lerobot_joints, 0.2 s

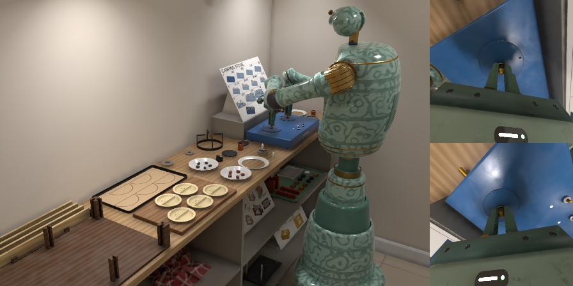R joints 25 42 -25 112 104 -140 -148, 396 -301 950, 0 0 -100, -84 54 0, 14. L joints 66 -8 -79 69 97 -114 156, 424 -97 950, 0 1 -100, 71 -70 -1, 14. Torso joints 416. Base. Camera -263 2016 1706, 40 -84 -37, -90 -43 0
{"right_j1.pos": 25.0, "right_j2.pos": 42.1, "right_j3.pos": -24.7, "right_j4.pos": 112.3, "right_j5.pos": 103.7, "right_j6.pos": -140.3, "right_j7.pos": -148.0, "right_grip.pos": 13, "left_j1.pos": 66.2, "left_j2.pos": -7.9, "left_j3.pos": -79.3, "left_j4.pos": 68.9, "left_j5.pos": 96.9, "left_j6.pos": -114.1, "left_j7.pos": 156.2, "left_grip.pos": 13, "t1.pos": 415.9, "forward.pos": 0.0, "left.pos": 0.0, "turn_left.pos": 0.0}

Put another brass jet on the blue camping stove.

{"right_j1.pos": 23.7, "right_j2.pos": 41.1, "right_j3.pos": -24.0, "right_j4.pos": 111.7, "right_j5.pos": 101.3, "right_j6.pos": -139.3, "right_j7.pos": -149.9, "right_grip.pos": 6, "left_j1.pos": 65.4, "left_j2.pos": -8.0, "left_j3.pos": -79.5, "left_j4.pos": 68.0, "left_j5.pos": 95.4, "left_j6.pos": -112.9, "left_j7.pos": 155.0, "left_grip.pos": 6, "t1.pos": 415.9, "forward.pos": 0.0, "left.pos": 0.0, "turn_left.pos": 0.0}
